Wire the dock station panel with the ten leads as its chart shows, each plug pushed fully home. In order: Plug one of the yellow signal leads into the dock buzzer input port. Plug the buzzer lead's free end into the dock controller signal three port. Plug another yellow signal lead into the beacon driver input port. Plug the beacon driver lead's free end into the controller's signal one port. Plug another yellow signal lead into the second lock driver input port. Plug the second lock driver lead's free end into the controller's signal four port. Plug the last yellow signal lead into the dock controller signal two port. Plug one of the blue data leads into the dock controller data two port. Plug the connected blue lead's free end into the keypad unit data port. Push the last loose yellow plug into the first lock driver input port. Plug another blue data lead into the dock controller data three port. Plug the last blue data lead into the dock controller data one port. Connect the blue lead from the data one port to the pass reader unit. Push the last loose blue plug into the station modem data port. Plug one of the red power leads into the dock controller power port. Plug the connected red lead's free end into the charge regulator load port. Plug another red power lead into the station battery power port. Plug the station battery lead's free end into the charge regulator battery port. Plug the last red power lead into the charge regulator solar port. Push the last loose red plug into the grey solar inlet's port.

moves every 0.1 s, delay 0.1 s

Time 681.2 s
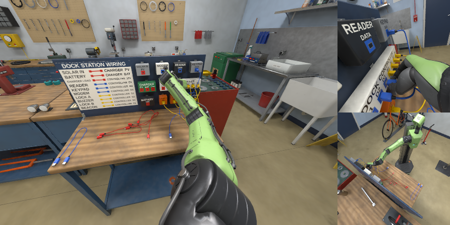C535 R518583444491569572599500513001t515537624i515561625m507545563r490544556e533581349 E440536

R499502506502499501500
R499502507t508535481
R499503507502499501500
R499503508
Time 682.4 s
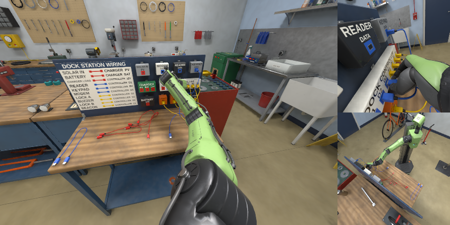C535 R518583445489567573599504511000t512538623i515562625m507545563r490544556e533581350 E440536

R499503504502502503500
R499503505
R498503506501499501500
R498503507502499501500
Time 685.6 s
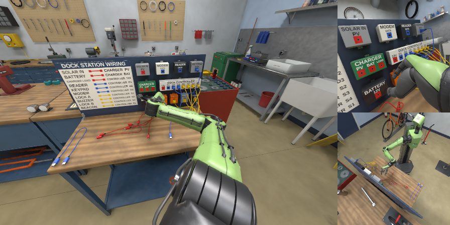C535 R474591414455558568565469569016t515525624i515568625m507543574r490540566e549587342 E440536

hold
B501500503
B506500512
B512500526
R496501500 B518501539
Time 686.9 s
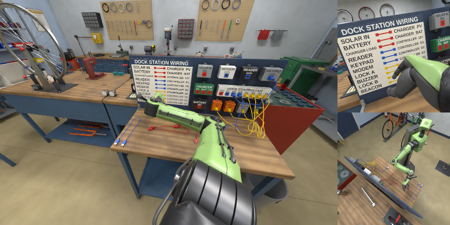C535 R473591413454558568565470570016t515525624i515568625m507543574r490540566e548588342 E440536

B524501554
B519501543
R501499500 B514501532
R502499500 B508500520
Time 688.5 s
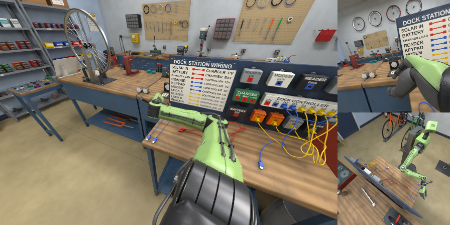C535 R471595416448558563554465576016t515525624i515568625m507543574r490540566e552584342 E440536

R485524501499479496500
R487525498498479496500
R490524496496479496500
R493521496495479497500
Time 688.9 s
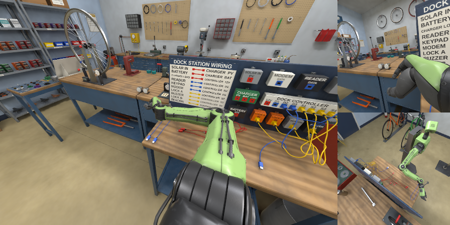C535 R464605416435561545526463589016t515525624i515568625m507543574r490540566e556576342 E440536

R495518497495480499500
R497512499495482500500
R500508500495483500500
R502506497495482499500
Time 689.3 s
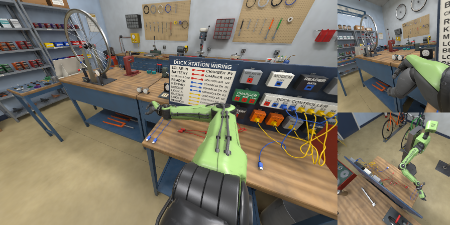C535 R461614414427565519497469595016t515525624i515568625m507543574r490540566e556570343 E440536

R504506493495481498500
R506506489495481497500
R508506486495480497500
R511505483495480497500
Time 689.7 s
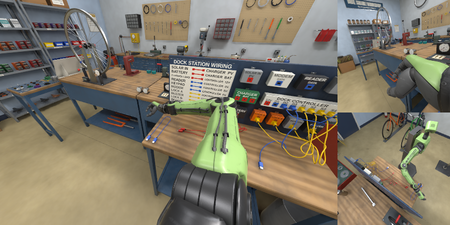C535 R463616410427568494470476593016t515525624i515568625m507543574r490540566e555564344 E440536

R514504481495480497500
R516503478494479497500
R518502477494479497500
R521500476493478497500
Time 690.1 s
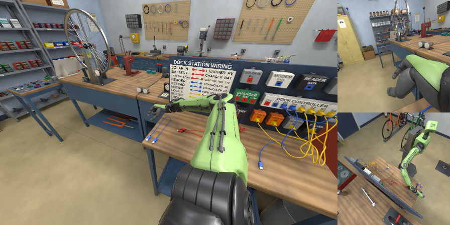C535 R469619401436569467443485581016t515525624i515568625m507543574r490540566e554561345 E440536

R525501473493478496500
R528505469493478496500
R529510467493480497500
R520516475496487498500
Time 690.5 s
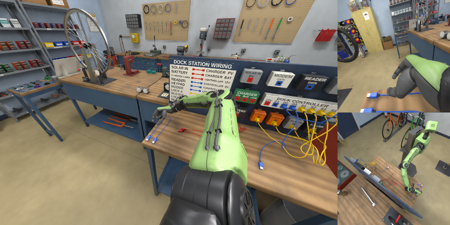C535 R481620389454568442419495559016t515525624i515568625m507543574r490540566e552558346 E440536

R510518485499495498500
R503513492
hold
hold
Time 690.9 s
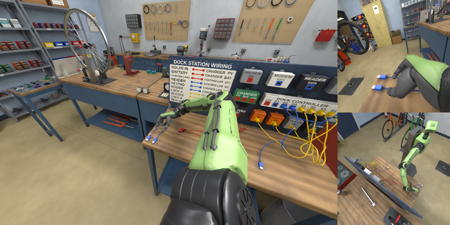C535 R487627381463567435413499550016t515525624i515568625m507543574r490540566e553560346 E440536

hold
R494502491499497500500
R489505481498495501500
R486508476498495501500
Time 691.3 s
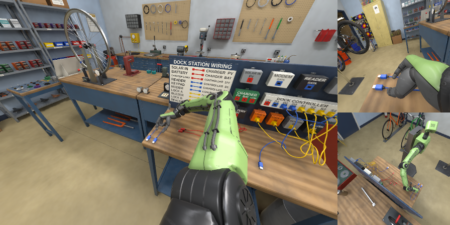C535 R486627379464566435412500548016t515525624i515568625m507543574r490540566e552559346 E440536

R486510475498496500500
R490511481
R494512489501500500500
R497510495502501500500
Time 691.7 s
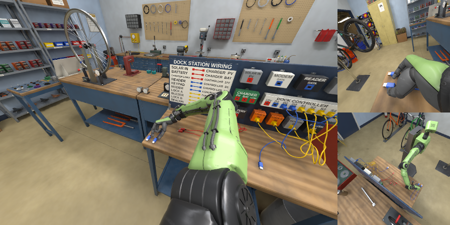C535 R481631369467565431410501543016t515525624i515568625m507543574r490540566e553560346 E440536

R499507499501501499500
hold
hold
hold
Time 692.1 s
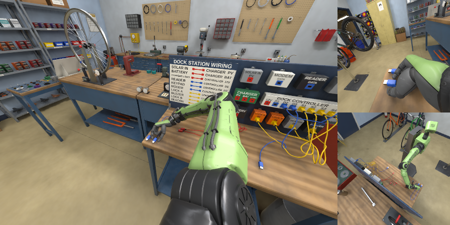C535 R480634368467566432410501544016t516525624i515568625m507543574r490540566e553560346 E440536

hold
R499500500502499500500t500503500i500498500
R499500500503499500500t500510498i501491498m500500498r500501499
R499500500502499500500t501519495i502483495m500500497r500500497
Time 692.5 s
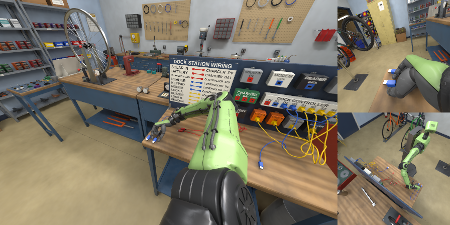C535 R480634368468567433410500544014t516526624i515567625m507543574r490540566e553560346 E440536

Rt502526491i504475491m500500497r500500497
R500500499t502519493i503483493m500500497r500500497
Rt501513496i501487496m500500497r500500497
Rt501514495m500500497r500500497
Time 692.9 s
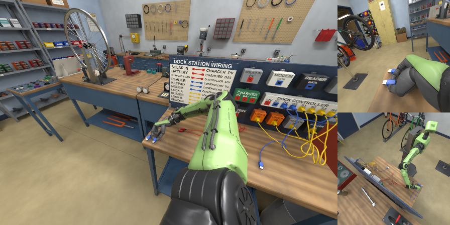C535 R480634368468568434410499543002t516535623i518560624m507543570r490540562e553560346 E440536

Ri501486495m500500497r500500497
R500500500t502517494i503483494m500500497r500501497
Ri503482493m500500497
R500498500t502518494m500500497r500501498
R499490500498498501500t502520493i503481492m500501498r500501498
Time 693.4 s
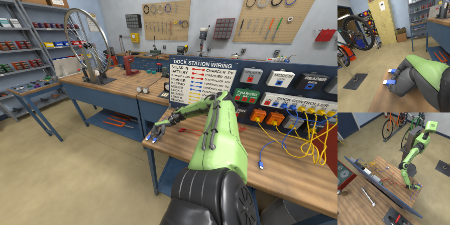C535 R480634368468568434410499543002t516535623i517560624m507543566r490541558e553560346 E440536

R499481501496496502500i503480492m500501498
R499471504492496502500t502521492m500501499r500501499
R500469505490498500500i503479492m500501499
R502492506496502497500t503523491i504477491
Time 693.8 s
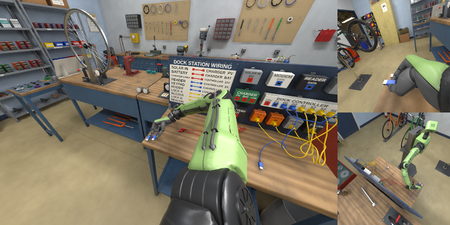C535 R480626369469563428408500540002t516535623i516560624m507544563r490542556e551558346 E440536

R504516506503505494500t503524490i504476489
R503514504505501494500i503476489
R500501502505495496500i499476488
R498497500504496498500t507524490
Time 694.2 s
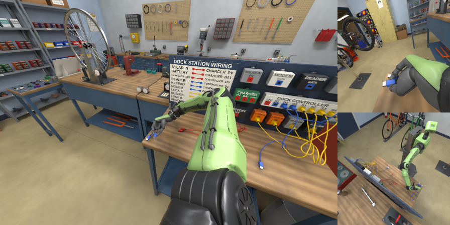C535 R481627371472564429409506542002t513535623i520559625m507545562r490543556e549556347 E440536

hold
hold
hold
hold
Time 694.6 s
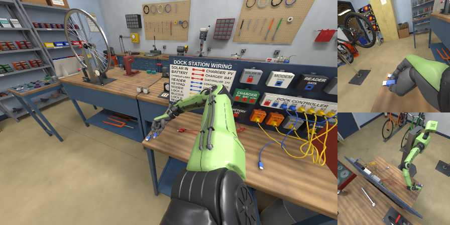C535 R481627372475567430408506539002t514535623i519559625m507545562r490543556e548554348 E440536

hold
R500497500t507525490i502477489
R500491500e499492500
R500485500e499485500
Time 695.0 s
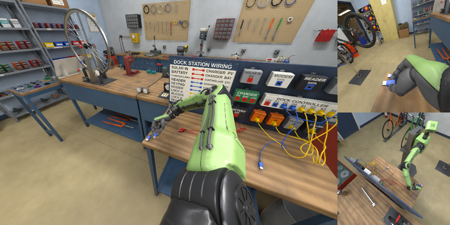C535 R481627372475567430408506539003t515535623i517559624m507545562r490543556e548554348 E440536

R500480499e499480500
R500476499e499478500
R500472499t500525490e498476500
R500473499e499476500
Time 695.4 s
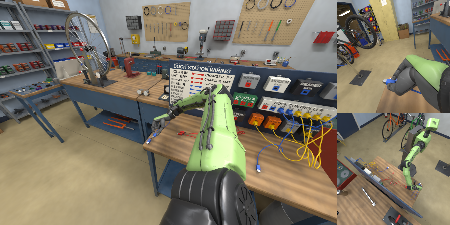C535 R480626372475567430408506539003t520535624i516559624m507545562r490543556e547554348 E440536

R501475499e499477500
R501477499e499478500
R501478499e500478500
R501477498t499525489e499478500
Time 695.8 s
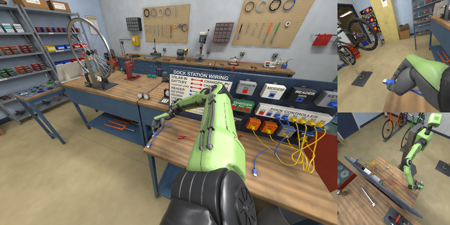C535 R480625372476567430408507538003t520535624i516559624m507545562r490543556e547554348 E440536

R500477498e499478500
R500476499e499477500
R500476499e499478500
R501476499e499478500
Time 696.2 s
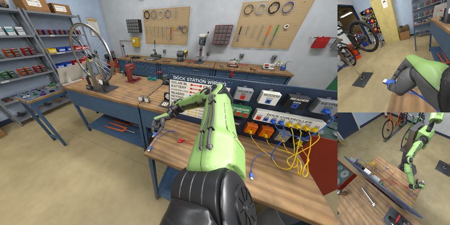C535 R480625372476567430408507538003t518535624i516559624m507545562r490543556e547554348 E440536

R501477498e499478500
R501478498t499524490e499478500
R500480498e500479500
R500484499e500481500
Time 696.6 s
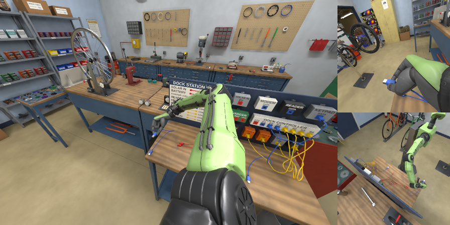C535 R481625372476567429408506538003t518535624i516559624m507545562r490543556e547554348 E440536

R500490499e500487500
R500496500
R500499500
hold
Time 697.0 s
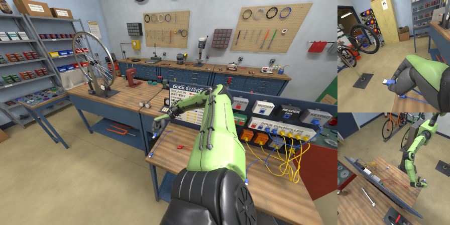C535 R481627372475567430408506539003t516535624i516559624m507545562r490543556e548554348 E440536

hold
hold
hold
hold
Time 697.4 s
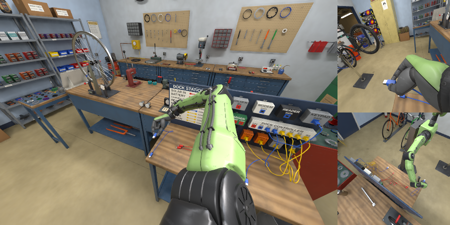C535 R481627372475567430408506539003t516535624i516559624m507545562r490543556e548554348 E440536

hold
hold
hold
hold
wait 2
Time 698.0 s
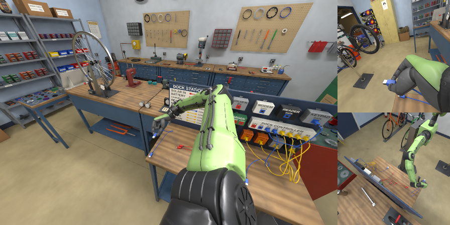C535 R481627372475567430408506539003t516535624i516559624m507545562r490543556e548554348 E440536

hold
B499500498
B493500489
B482500474
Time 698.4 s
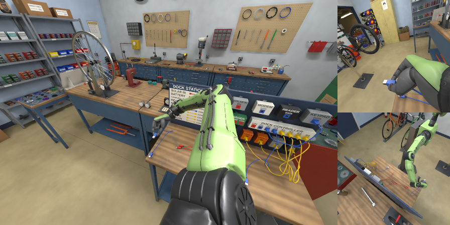C535 R481627372475567430408507539003t516535624i516559624m507545562r490543556e547554348 E440536

R504499499500500500500 B472501457
B463502443
Rt500524490i505475489 B457503435
R502499499 B453503431
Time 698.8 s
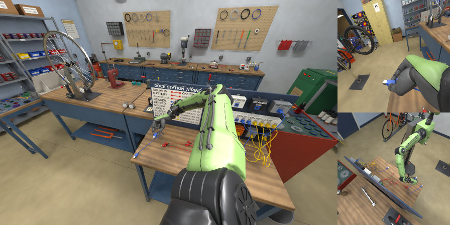C536 R481627371476567430408507538003t516535624i516559624m507545562r490543556e542554349 E440536

B453503431
B455503434
B459503440
B466502451
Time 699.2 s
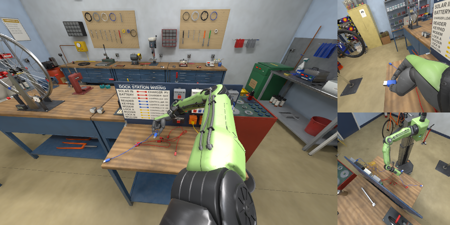C535 R481627372475567430408507539002t512535623i516560625m507545562r490543556e542554350 E440536

Rt505523490i505475488 B475501465
R496500500 B486501481
R494501500
R494501501
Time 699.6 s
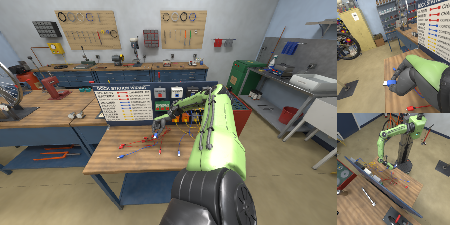C535 R480627372475567430408506539002t513535623i516559624m507545562r490543556e546554348 E440536

hold
hold
Rt506524490
hold
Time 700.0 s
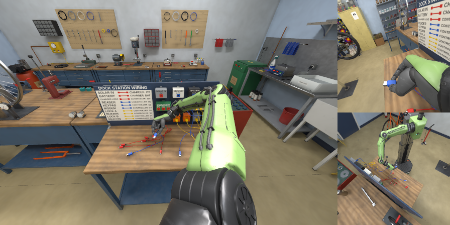C535 R481627372476567430408507539002t513535623i516559624m507545562r490543556e548554348 E440536

hold
hold
hold
hold
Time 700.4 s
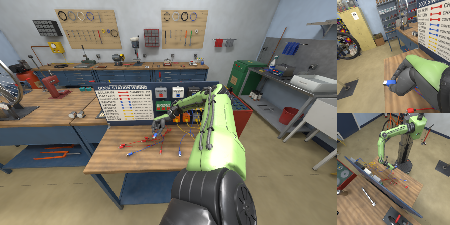C535 R481627372476567430408507539003t514535623i516559624m507545562r490543556e548554348 E440536

hold
hold
hold
hold
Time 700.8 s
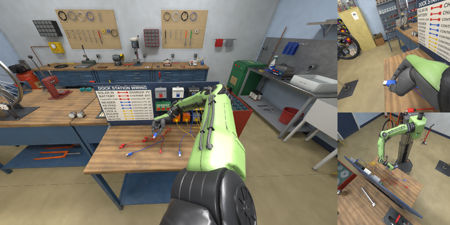C535 R481627372476567430408507539003t514535623i516559624m507545562r490543556e547554348 E440536

hold
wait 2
R498502508501505500500
R496505517503511499500
R495508527505518499500t505524490i504477489
